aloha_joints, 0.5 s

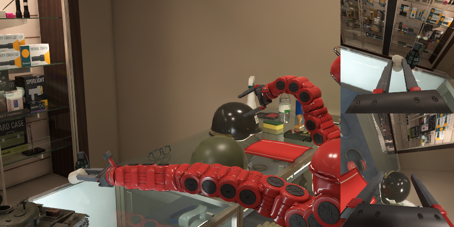R joints 72 33 -26 16 17 -32 105, 731 -424 1179, 86 -7 -51, 47 -28 84, 80. L joints -7 35 12 -5 71 -2 120, 978 296 1024, 98 14 -15, 18 -94 31, 27. Torso joints 512. Camera -171 1182 1577, 62 -75 -23, -77 -63 -2
[-0.130, 0.610, 0.201, -0.092, 1.247, -0.037, 2.094, 0.33, 1.251, 0.579, -0.452, 0.273, 0.299, -0.567, 1.828, 1.00, 0.512]

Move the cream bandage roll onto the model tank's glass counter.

[-0.010, 0.557, 0.118, -0.037, 1.286, -0.029, 2.134, 0.32, 1.251, 0.579, -0.452, 0.273, 0.299, -0.567, 1.828, 1.00, 0.512]
